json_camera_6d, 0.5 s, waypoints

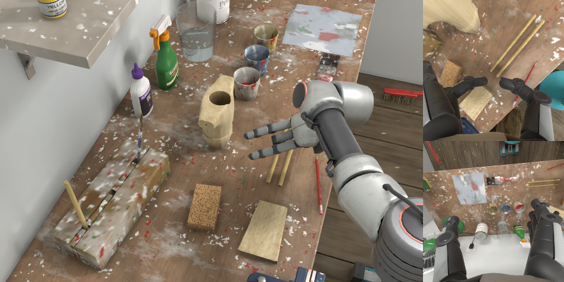R 312 -505 1145, 2 63 77, -33 73 -59, 126, tips 0 -75 145, 23 74 147, 0 74 147, -23 74 147. L 176 10 1122, -33 34 88, 93 -4 36, 18, tips 0 19 129, 23 -103 129, 0 -17 130, -23 -99 132. Camera 1009, -2 -64 -77
{"right": {"position": [0.312, -0.505, 1.145], "rotation": [0.943, 0.242, -0.228, -0.332, 0.734, -0.593], "gripper": 0.126, "thumb": [0.000, -0.075, 0.145], "index": [0.023, 0.074, 0.147], "middle": [0.000, 0.074, 0.147], "ring": [-0.023, 0.074, 0.147]}, "left": {"position": [0.176, 0.010, 1.122], "rotation": [-0.154, -0.939, 0.307, 0.932, -0.035, 0.360], "gripper": 0.018, "thumb": [0.000, 0.019, 0.129], "index": [0.023, -0.103, 0.129], "middle": [0.000, -0.017, 0.130], "ring": [-0.023, -0.099, 0.132]}}

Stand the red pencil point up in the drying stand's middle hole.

{"right": {"position": [0.311, -0.505, 1.145], "rotation": [0.943, 0.242, -0.228, -0.331, 0.734, -0.593], "gripper": 0.126, "thumb": [0.000, -0.075, 0.145], "index": [0.023, 0.074, 0.147], "middle": [0.000, 0.074, 0.147], "ring": [-0.023, 0.074, 0.147]}, "left": {"position": [0.272, 0.055, 1.189], "rotation": [0.078, -0.768, 0.635, 0.983, 0.167, 0.081], "gripper": 0.019, "thumb": [0.000, 0.019, 0.129], "index": [0.023, -0.103, 0.129], "middle": [0.000, -0.018, 0.131], "ring": [-0.023, -0.104, 0.128]}}
